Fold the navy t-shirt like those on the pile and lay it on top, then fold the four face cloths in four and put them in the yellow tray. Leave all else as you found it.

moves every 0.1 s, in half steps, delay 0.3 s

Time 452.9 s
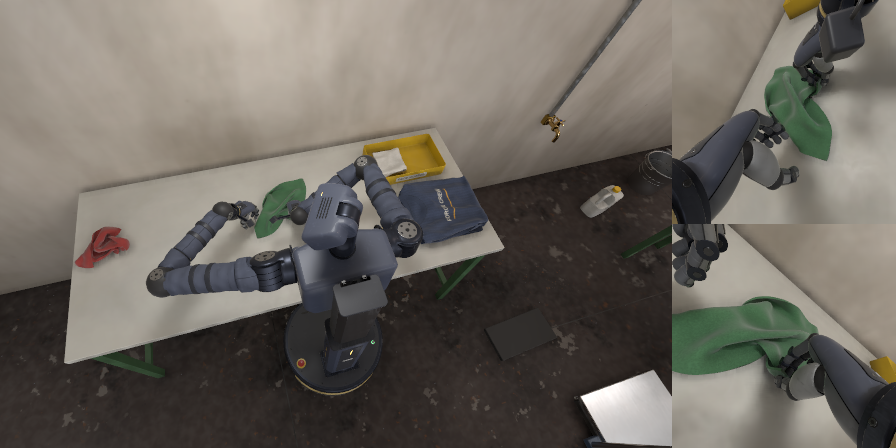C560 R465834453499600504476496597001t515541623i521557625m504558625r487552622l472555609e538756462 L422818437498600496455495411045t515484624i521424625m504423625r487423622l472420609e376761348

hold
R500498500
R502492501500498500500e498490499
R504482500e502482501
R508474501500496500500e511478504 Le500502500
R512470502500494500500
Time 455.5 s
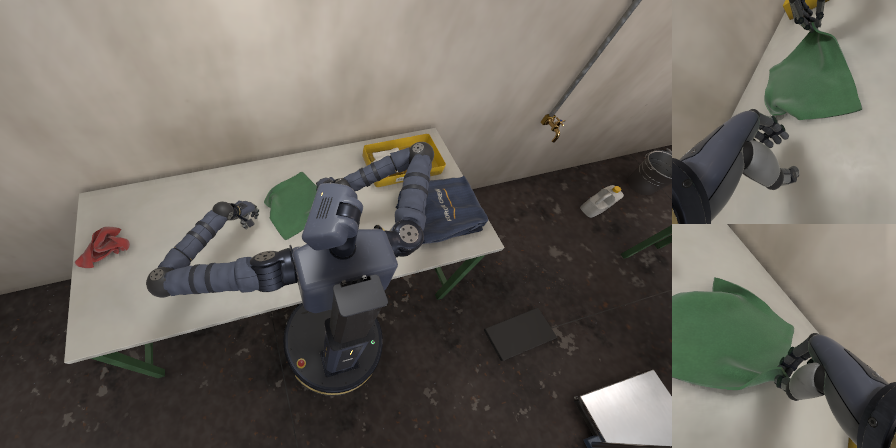C560 R499819472497600504442495581001t516541623i520557625m505557625r487552622l472555609e586738464 L423818437498600496455495411045t515484624i521424625m504423625r487423622l472420609e376761348

hold
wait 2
R509500505 L509498505500498500500
R518500513 L521496512500496500500
R526500521500498500500 L534494517500494500500
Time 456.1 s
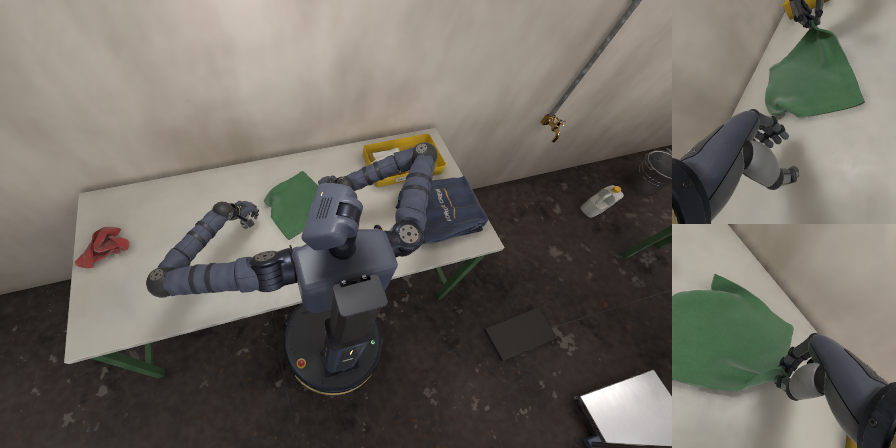C560 R500819473497600504441495581001t516541623i520557625m505557625r487552622l472555609e589737463 L422818437498600496455495411045t515484624i521424625m504423625r487423622l472420609e376761348

R531500525 L542494520500492500500
R536500529500498500500 L549496523499492502500
R536498529500498500500e536492484 L555498525499490502500
R533498525500498500500 L555498523500490500500
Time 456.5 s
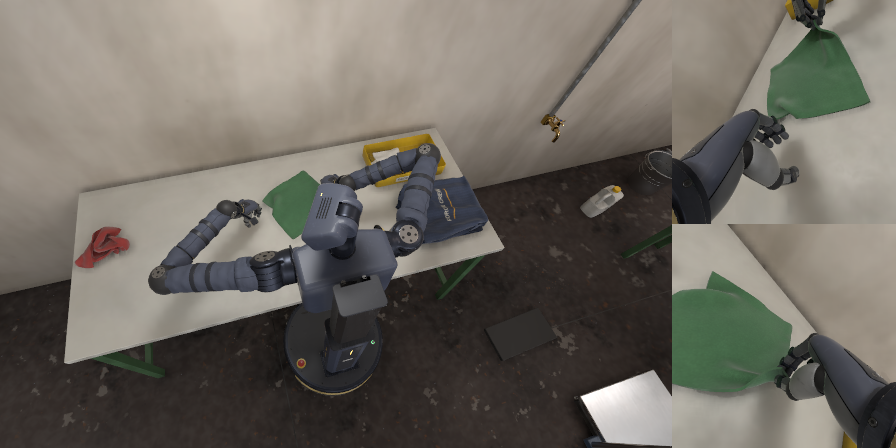C560 R504819476497600504440496580001t516541623i520557625m505557625r487552622l472555609e593737462 L427818440498600496457495410045t515484624i521424625m504423625r487423622l472420609e376763351

R528500521500498500500 L557498519500490500500
R523500519500498500500e528512489 L558500518500490500500
R518500515500498500500e525516490 L558500516501490498500t500499500l500501500
R515500512500498500500 L558502516503490499500m500501500
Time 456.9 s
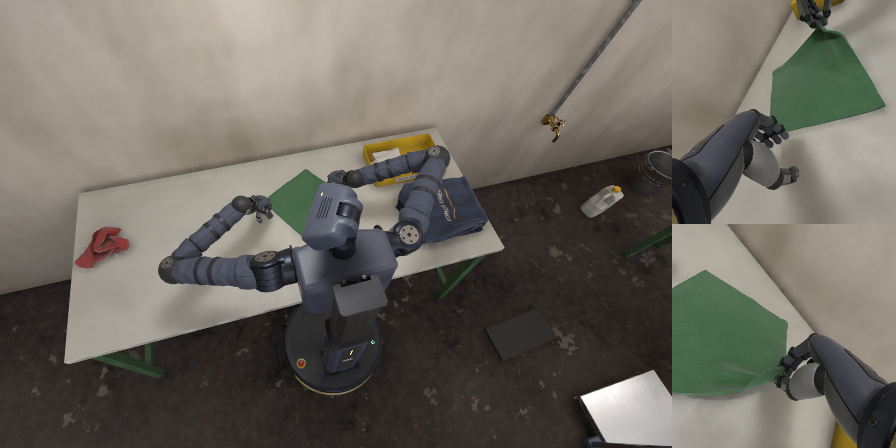C560 R511819482497600503439496579001t516541623i520557625m505557625r487552622l472555609e600736459 L438817445498600495464495407045t515484624i521424625m504423625r487423622l472420609e378771363

R514500509501498498500 L557506513504490500500
R512500509 L557510509504490500500
R510500508500498500500 L557514507504490500500e532530546
R508500507 L560516506504490500500e536532546
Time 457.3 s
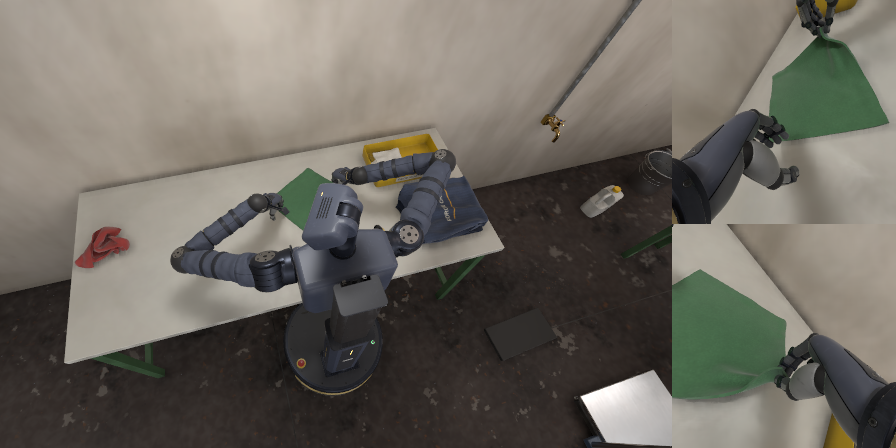C560 R515819486497600503438496578001t516541623i520557625m505557625r487552622l472555609e605738456 L451817449499600496471495404045t515483624i521424625m504423625r487423622l472421609e383778375

R509500505500498500500 L561516504504490500500e538536542
R505500504 L555518502503490499500e539534538
R503498503500498500500 L548518499503492499500t500499500r500501500
L537514499503494499500i500501500
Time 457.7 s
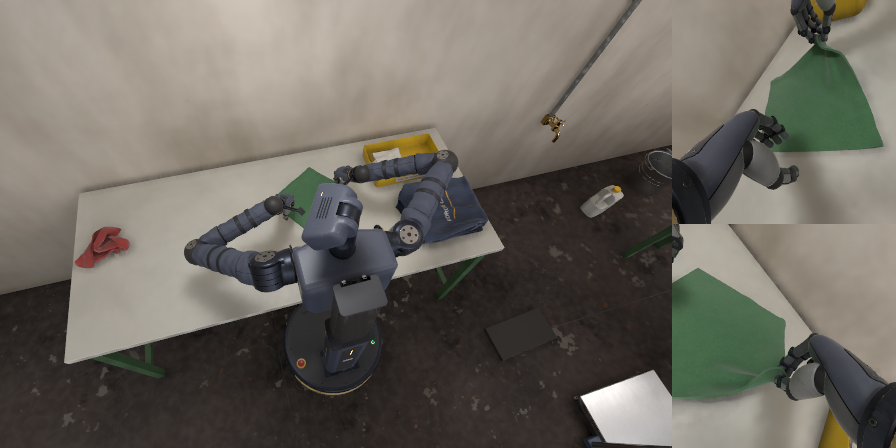C560 R518819488498600504437496577001t516541623i520557625m505557625r487552622l472555609e607738455 L463820451499600499479499402044t515483624i521424625m504424625r487423622l472421609e390785386

L526510499503494499500
L513506499
hold
hold
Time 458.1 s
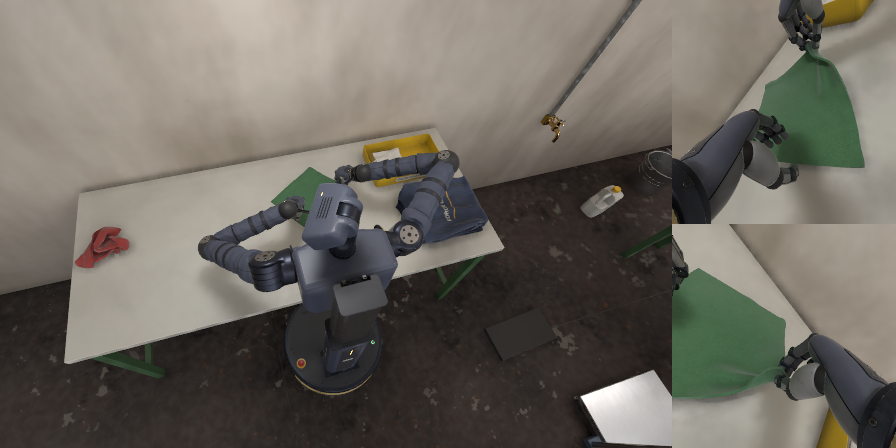C560 R518819488497600503436496577001t516541623i520557625m505557625r487552622l472555609e608737455 L474823451500600501485501401043t515482624i521424625m504424625r487423622l472421609e398792393

R503502499500496500500 L499500502500496500500
R504506500501492503500e513516494 L500500506500490500500i500499500
R509510499501490503500 L498500510500484500500
R513514499503486503500e524520488 L497500514502478501500t500501500
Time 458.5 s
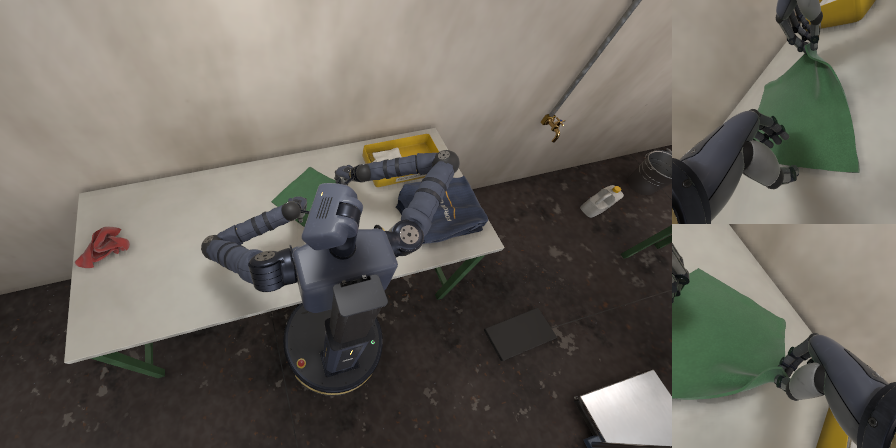C560 R518819488498600503436496576001t516541623i520557625m505557625r487552622l472555609e608737455 L476824451500600502487502401043t515482624i521424625m504424625r487423622l472421609e399793393

R513514501503482503500e522518487 L494500515502474501500
R513516501503482503500e517516489 L496500516502472501500m500499500r500499500l500499500
R513516499503482503500e519514488 L496500516501470503500
R513516499503482503500e519512488 L497500514499470502500t500501500i500499500
